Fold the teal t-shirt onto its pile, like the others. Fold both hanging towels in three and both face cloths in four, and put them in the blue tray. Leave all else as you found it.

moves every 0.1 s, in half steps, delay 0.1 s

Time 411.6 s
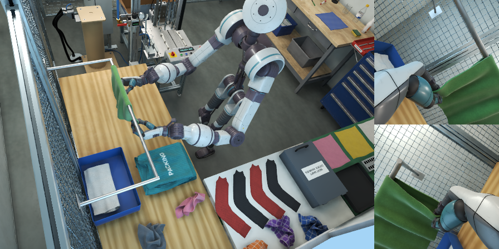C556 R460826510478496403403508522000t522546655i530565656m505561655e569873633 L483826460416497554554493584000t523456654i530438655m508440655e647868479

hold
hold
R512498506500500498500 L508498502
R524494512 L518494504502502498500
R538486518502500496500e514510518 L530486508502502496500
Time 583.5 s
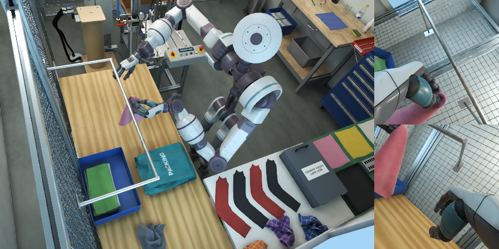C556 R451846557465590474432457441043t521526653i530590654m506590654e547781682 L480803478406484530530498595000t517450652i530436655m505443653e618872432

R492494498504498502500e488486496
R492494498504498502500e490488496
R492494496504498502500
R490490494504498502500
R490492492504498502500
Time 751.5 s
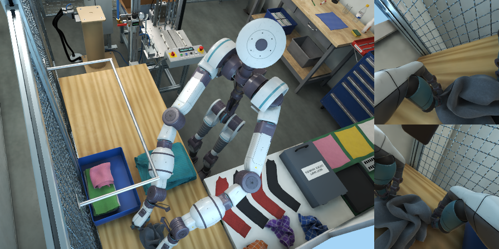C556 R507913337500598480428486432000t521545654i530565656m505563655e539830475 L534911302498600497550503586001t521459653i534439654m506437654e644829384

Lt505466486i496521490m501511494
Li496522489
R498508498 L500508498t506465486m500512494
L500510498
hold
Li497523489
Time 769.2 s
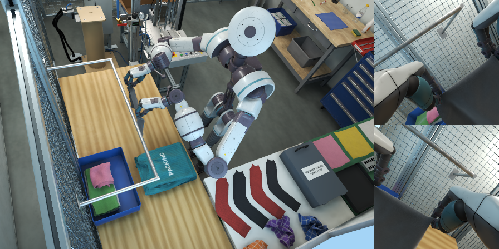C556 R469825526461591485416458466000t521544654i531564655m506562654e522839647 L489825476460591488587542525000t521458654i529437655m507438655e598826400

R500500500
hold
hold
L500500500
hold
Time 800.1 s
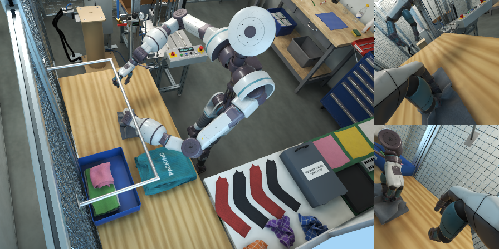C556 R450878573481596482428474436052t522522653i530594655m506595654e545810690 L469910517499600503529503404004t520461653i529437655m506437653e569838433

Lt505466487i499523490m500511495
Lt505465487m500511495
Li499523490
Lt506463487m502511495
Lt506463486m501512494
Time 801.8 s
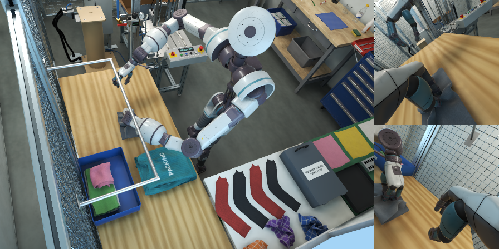C556 R450878573481596482428474436052t522522653i530594655m506595654e545810690 L469910517499600503529503405002t519461654i529439654m504439654e569838433

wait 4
L500494498
L500484498
L498470498500502500500
L500456498
L500450500
L502452500
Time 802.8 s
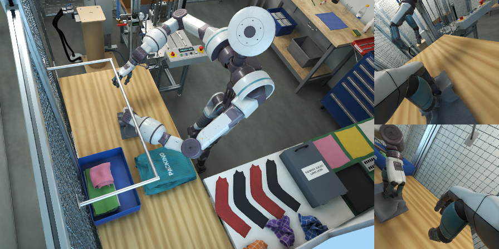C556 R450878573481596482428474436052t522522653i530594655m506595654e545809690 L469904516499600503529503404002t519461654i529439654m504439654e568835431

L500450500502500500500
L498448498e498476482
L500450498506496502500e502480480
L502452496508494502500
L502452496508492502500
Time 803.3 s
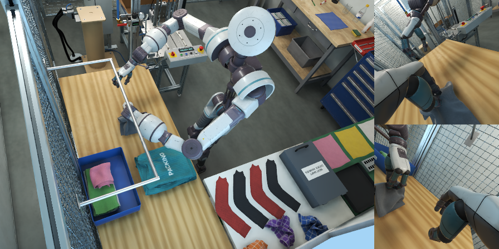C556 R450878573481596482428474436052t522522653i530594655m506595654e545809690 L469890516498600504530505405002t519461654i529439654m504439654e568830427

L502452496508492502500
L502450494508494502500
L502450494508494502500
L504452496508494502500
L504454494508494502500
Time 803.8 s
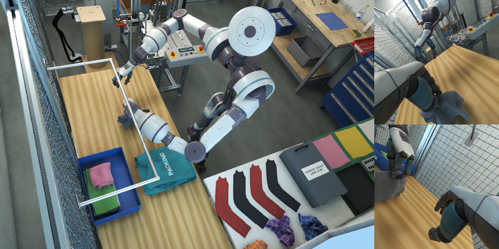C556 R450878573481596482428474436052t522522653i530594655m506595654e545809690 L470877515495599511536512407002t519461654i529439654m504439654e572828421

L502462494508494502500e508488484
L500472498m503512494
L500486498502498500500
hold
hold
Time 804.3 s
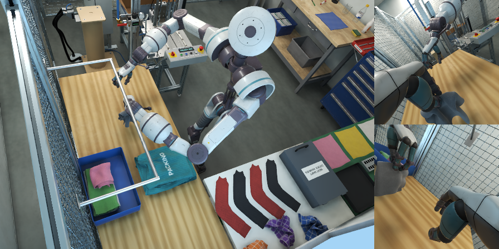C556 R450878573481596482428474436052t522522653i530594655m506595654e546810690 L470868514493599515539517410002t518461654i529439654m505438655e573825418

hold
hold
hold
hold
hold
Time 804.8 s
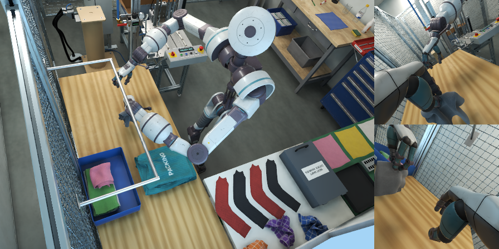C556 R450878573481596482428474436052t522522653i530594655m506595654e546810690 L470868514493599516539517410002t519461654i529440654m506438655e574825417

hold
hold
hold
hold
hold
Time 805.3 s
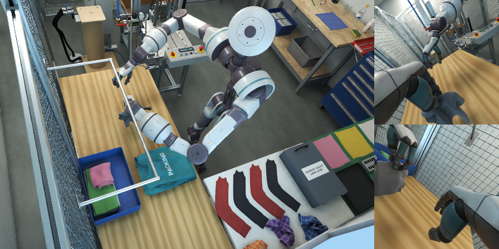C556 R450878573481596482428474436052t522522653i530594655m506595654e546810690 L470868514493599516539517410002t518461654i529440654m506438655e574825418

hold
hold
hold
hold
L502486494502494500500
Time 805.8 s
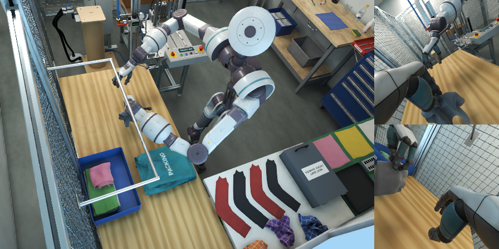C556 R450878573481596482428474436052t522522653i530594655m506595654e546810690 L470868514493599516539517410002t518461654i529440654m506438655e574825418

L506472484502486502500
L512458464502478502500
L519452446504472502500i499522490
L521454430504470502500
L521464422504472502500
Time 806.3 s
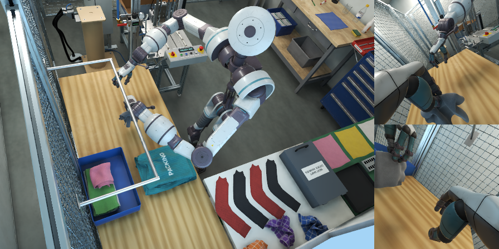C556 R450878573481596482428474436052t522522653i530594655m506595654e546809690 L472860507490598516552519417002t518461654i529440654m506438655e580822410

L519476424504472502500
L517484428502470502500e561486455
L519488426502470502500e561484459
L519490420502470502500
L519492416500470500500
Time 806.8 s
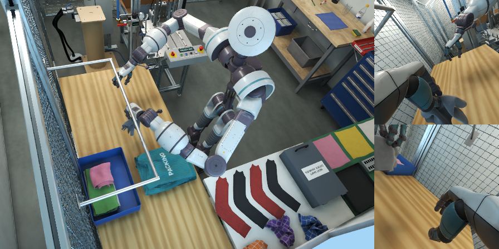C556 R450878573481596482428474436052t522522653i530594655m506595654e546810690 L477854487484598515572522435002t517461654i530441654m506437656e597819397

L519494414500470500500
L519492414500472502500
L519496416500474502500
L517496414500474500500
L517496414500474500500e554484477
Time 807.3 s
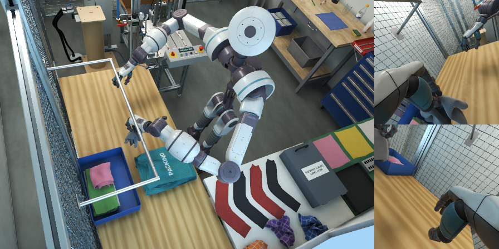C556 R450878573481596482428474436052t522522653i530594655m506595654e546810690 L482852465479597510587523456002t515461654i530441654m506437656e613816389

L519496414500472502500e554484479
L519498416500472502500e554488483
L517498414500472502500e550490487
L517498414500472500500e546488489
L519504414500474500500
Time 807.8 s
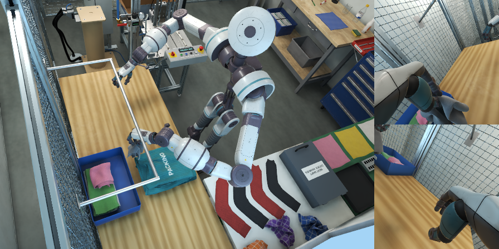C556 R450878573481596482428474436052t522522653i530594655m506595654e546809690 L486850442476597506595525479001t514461653i530442653m506437656e628813384

L517500414498478500500
L517502414498478500500
L517502414500478500500
L515502414500478500500
L517502414498476500500
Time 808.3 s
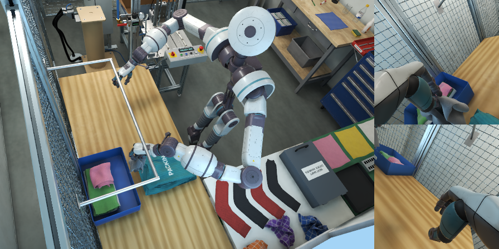C556 R450878573481596482428474436052t522522653i530594655m506595654e546810690 L491851419475597501597525500000t513461653i530442653m506437656e639810382

L517504416498474500500e526486494
L515502418498472500500
L513504428500470500500
L509510440500470500500
L503520456498476498500
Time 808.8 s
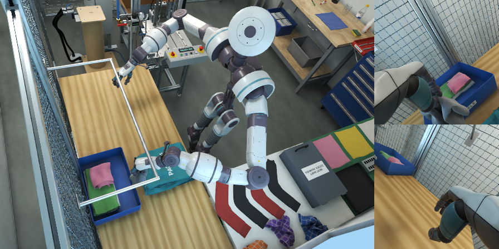C556 R450878573481596482428474436052t522522653i530594655m506595654e546810690 L495852397476597495594525524000t512460653i530443653m506437656e646807381

L494524470498484500500
L494516484498492500500
hold
hold
hold
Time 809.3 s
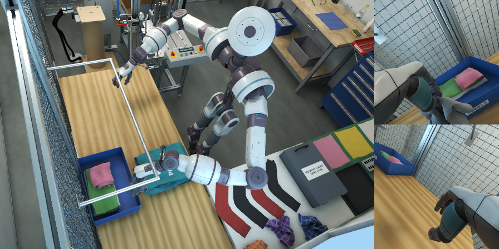C556 R450878573481597482428474436052t522522653i530594655m506595654e545810690 L495856389477597491590525535000t512459653i530445652m506437656e645810381

hold
L500500500500498500500
hold
hold
L500500502
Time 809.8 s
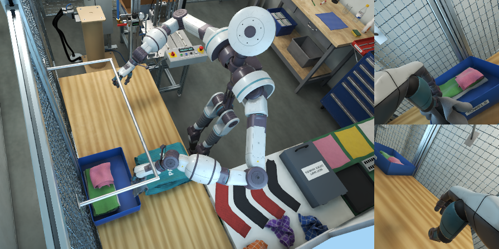C556 R450878573481597482428474436052t522522653i530594655m506595654e545810690 L495856389477597491590525536000t512459653i530445652m506437656e645810382

hold
hold
hold
hold
hold
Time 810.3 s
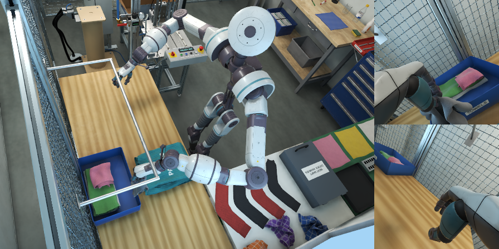C556 R450878573481596482428474436052t522522653i530594655m506595654e545810690 L495856389477597491590525536000t512459653i530445652m506437656e645810382

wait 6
L498508498500500498500
L494518498
L490530498502500496500
L488536496502500494500
L484538494502500494500
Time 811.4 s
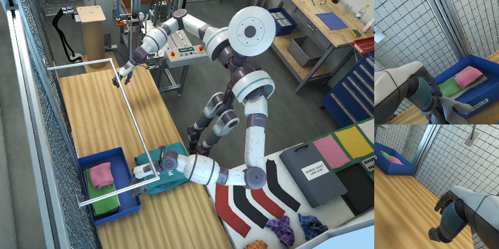C556 R450878573481597482428474436052t522522653i530594655m506595654e545810690 L494859389479597492590523536000t512459653i530445652m506437656e643812382

L482538494502498494500
L482538494502498494500
L482536492502500494500e472508506
L480534492502500494500
L478532490502500494500
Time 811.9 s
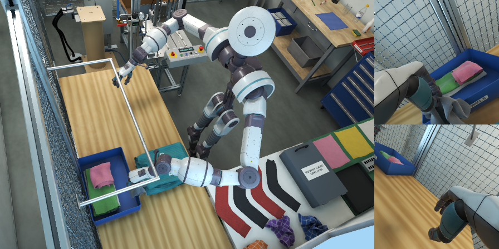C556 R450878573481597482428474436052t522522653i530594655m506595654e545810690 L489870387485599494591517537000t512459653i530445652m506437656e637816384

L476534492502500492500
L474532490502500492500
L470530490502500494500
L470528488502500494500
L468524488502500492500
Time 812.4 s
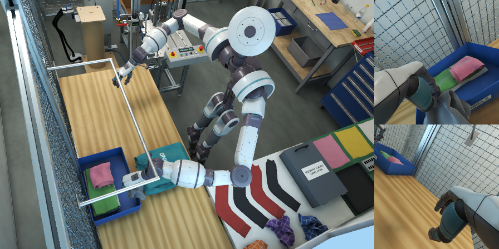C556 R450878573481597482428474436052t522522653i530594655m506595654e545810690 L483878385491600496592509537000t513460653i530445652m506437656e627819387

L466518486502498492500
L462518486502498494500
L462514486502500494500
L470508488502500494500
L478504492
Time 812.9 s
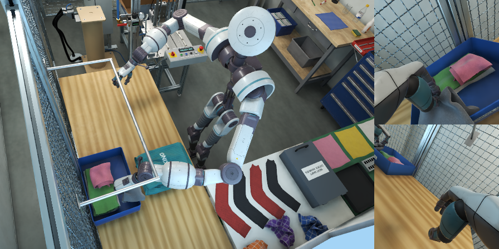C556 R450878573481597482428474436052t522522653i530594655m506595654e545810690 L474884381498600499593502537000t513460653i530445652m506437656e615821391

L488500496500500498500
hold
hold
hold
hold
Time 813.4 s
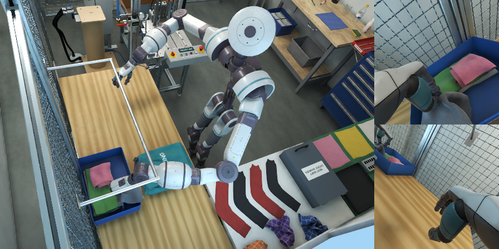C556 R450878573481596482428474436052t522522653i530594655m506595654e545810690 L471884380500600500593500537000t513460653i530445652m506437656e610821392

hold
hold
hold
hold
hold
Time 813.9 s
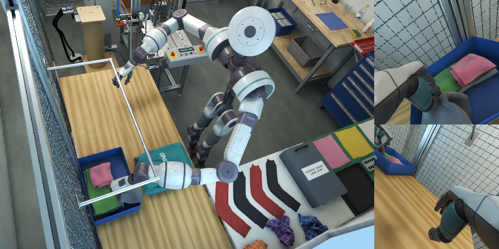C556 R450878573481597482428474436052t522522653i530594655m506595654e545810690 L471884380500600500593500537000t513460653i530445652m506437656e610821392

hold
L498502498
L494504496
L492504494500500502500
L492504494
L492504494e494496500
L490502494500500502500e492494500
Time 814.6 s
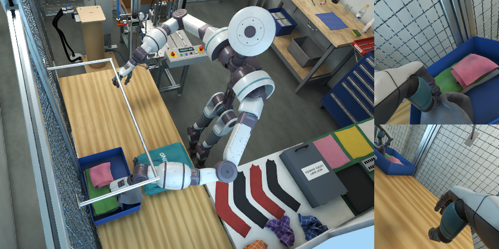C556 R450878573481597482428474436052t522522653i530594655m506595654e545810690 L470885379499600500593501537000t513460653i530445652m506437656e609821393

L490502494498500502500
L490502494
L492506494
L492504494500500502500
L492502494
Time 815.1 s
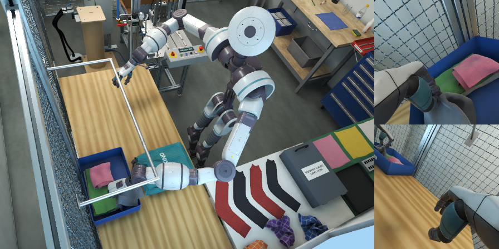C556 R450878573481597482428474436052t522522653i530594655m506595654e545810690 L467886378499600499593502537000t513460653i530445652m506437656e607821394

L492504494498500502500
L490504494
L490504494500500502500
L490504494500500502500
L492504494
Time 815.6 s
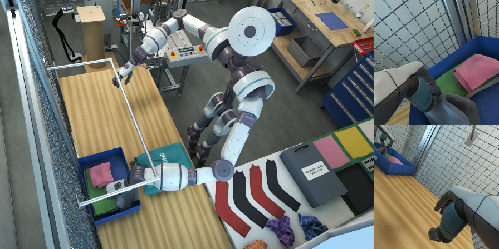C556 R450878573481597482428474436052t522522653i530594655m506595654e545810690 L465887376497600499593504537000t513460653i530445652m506437656e605822395

L492504496
L492504494498500502500
L492504494
L492504494500500502500
L490504496500500504500
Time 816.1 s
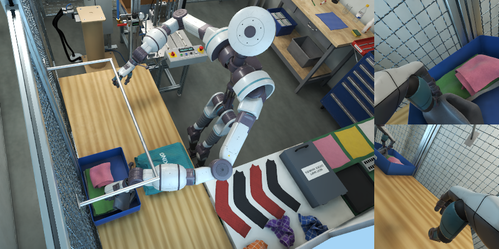C556 R450878573481597482428474436052t522522653i530594655m506595654e545810690 L463888374496600498593505537000t513460653i530445652m506437656e603822396

L490506496
L490506496498500502500
L490502496498500502500
L492504496498500504500
L492504494
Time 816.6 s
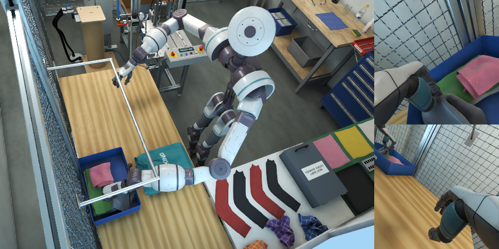C556 R450878573481596482428474436052t522522653i530594655m506595654e545810690 L460889373493600497593507537000t513460653i530445652m506437656e601823397

L492506494500500504500
L490504496
L492506498498500502500
L490504496498500504500
L490504496498500504500
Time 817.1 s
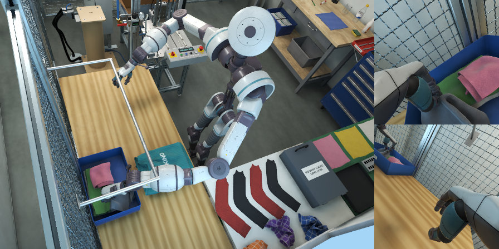C556 R450878573481597482428474436052t522522653i530594655m506595654e545810690 L458891372491600497592510537000t513460653i530445652m506437656e600824398

L492506496
L490504496498500504500
L490504496
L492504496498500504500
L490504496
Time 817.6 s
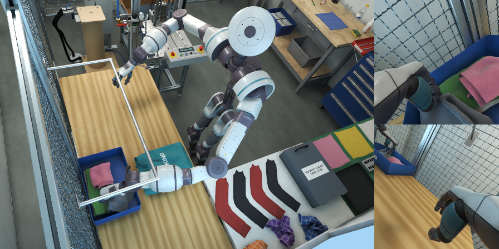C556 R450878573481597482428474436052t522522653i530594655m506595654e545810690 L455892371488599495592513537000t513460653i530445652m506437656e598825400

L490504496498500504500
L490502498
L490504496498500504500
L490504496498500504500
L490504496498500504500
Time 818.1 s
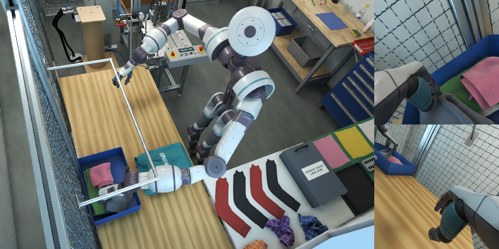C556 R450878573481596482428474436052t522522653i530594655m506595654e545810690 L452893370485599494592517536000t513459653i530445652m506437656e596826401

L490502496498500504500
L490502496498500504500
L490502496498500504500
L490502498498500504500
L490502498498500506500
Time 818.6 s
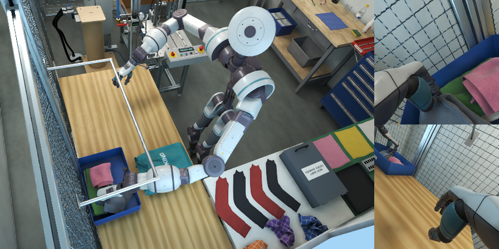C556 R450878573481597482428474436052t522522653i530594655m506595654e545810690 L449893368481598492591520536000t513459653i530445652m506437656e595827402

L490502498
L490502496500500504500
L488502496498500504500
L490502496498500504500
L490502496498500506500
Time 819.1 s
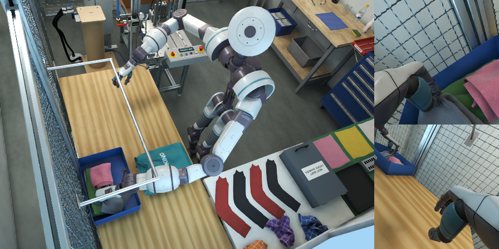C556 R450878573481596482428474436052t522522653i530594655m506595654e545810690 L447894368478597491590524536000t513459653i530445652m506437656e593827404

L490500496
L490502498498500504500
L492500498498500504500
hold
hold
